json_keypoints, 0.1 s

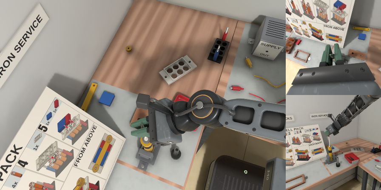R 585 7 265, 76 32 -57, 39 -92 0, 10. Camera 480 141 828, 21 -36 -91, -94 -34 -8
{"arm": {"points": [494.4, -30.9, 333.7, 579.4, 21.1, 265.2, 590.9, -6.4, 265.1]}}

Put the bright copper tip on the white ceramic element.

{"arm": {"points": [494.4, -31.0, 332.3, 581.3, 16.7, 264.0, 589.2, -2.1, 263.9]}}
